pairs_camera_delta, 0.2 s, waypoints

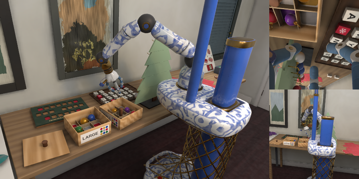R -113 -1 1279, 31 74 59, -36 -49 80, 52, tips 0 -34 147, 29 17 147, -30 17 147. Base. Camera 707, 6 -90 -43

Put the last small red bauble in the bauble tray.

position x=+46 y=-28 z=+40 rotation rx=-1.3 ry=+8.0 rz=-0.7 grip=+1 thumb thumb_x=+0 thumb_y=+0 thumb_z=+0 index index_x=+0 index_y=+0 index_z=+0 middle middle_x=+0 middle_y=+0 middle_z=+0 | base forward=+0 left=+0 turn_left=+0.0
